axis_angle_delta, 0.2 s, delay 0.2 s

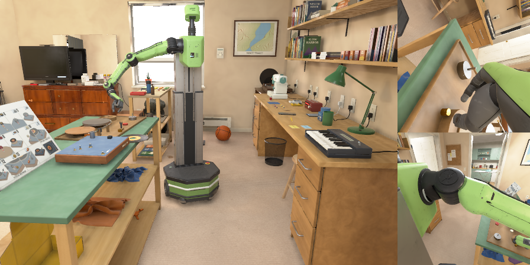R 165 -628 62, 47 -26 -84, 50 87 1, 14, tips 15 27 124, 16 67 125, 6 44 74, -10 40 66. Base. Camera 2335 -573 475, -93 26 -27, 27 96 0

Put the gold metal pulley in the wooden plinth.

position: 0.6 -0.4 -2.8; rotation: -0.20 -0.20 -0.96 8.8; gripper: 1.4; thumb: 0.0 0.0 0.0; index: 0.0 0.0 0.0; middle: 0.0 0.0 0.0; ring: 0.0 0.1 -0.1
base: 0.0 0.0 0.0
